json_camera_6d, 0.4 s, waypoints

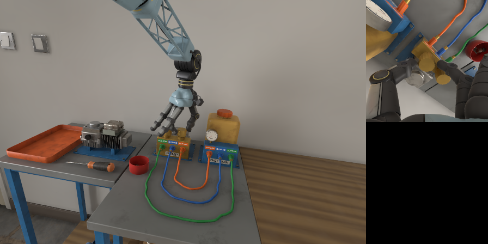R -4 27 822, -8 93 35, -82 14 -56, 45, tips 0 -36 176, 30 121 160, 0 33 178, -30 122 160. Camera 457, 8 -93 -35
{"arm": {"position": [-0.004, 0.027, 0.822], "rotation": [0.572, 0.330, -0.751, -0.816, 0.139, -0.561], "gripper": 0.045, "thumb": [0.000, -0.036, 0.176], "index": [0.030, 0.121, 0.160], "middle": [0.000, 0.033, 0.178], "ring": [-0.030, 0.122, 0.160]}}

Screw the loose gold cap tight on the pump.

{"arm": {"position": [-0.003, 0.026, 0.822], "rotation": [0.555, 0.333, -0.763, -0.828, 0.132, -0.545], "gripper": 0.037, "thumb": [0.000, -0.031, 0.176], "index": [0.030, 0.125, 0.156], "middle": [0.000, 0.028, 0.178], "ring": [-0.030, 0.125, 0.156]}}
